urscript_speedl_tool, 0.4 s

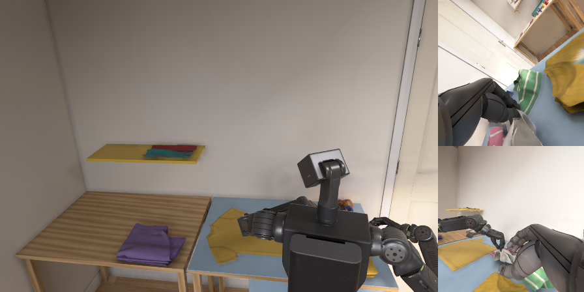R 645 886 1188, -75 60 27, -4 -45 89, 33, tips 13 16 104, 17 62 105, 3 62 105, -11 62 103, -23 64 92. L 504 989 1400, 20 95 24, -93 26 -25, 0, tips 12 -33 105, 20 -40 105, 4 -39 106, -10 -38 102, -23 -40 92. Base. Camera 1906, -2 36 93, 100 5 0

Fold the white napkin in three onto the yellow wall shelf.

speedl(in_tool([0.000, 0.000, 0.000, 0.00, 0.00, 0.00]), a=5) # right
rq_move(149) # right
set_thumb([0.000, 0.000, 0.000]) # right
set_index([0.000, 0.000, 0.000]) # right
set_middle([0.000, 0.000, 0.000]) # right
set_ring([0.000, 0.000, 0.000]) # right
set_little([0.000, 0.000, 0.000]) # right
speedl(in_tool([0.004, 0.032, -0.103, 0.33, -0.06, -0.28]), a=5) # left
rq_move(255) # left
set_thumb([0.000, 0.000, 0.000]) # left
set_index([0.000, 0.000, 0.000]) # left
set_middle([0.000, 0.000, 0.000]) # left
set_ring([0.000, 0.000, 0.000]) # left
set_little([0.000, 0.000, 0.000]) # left
set_base([0.000, 0.000, 0.000])
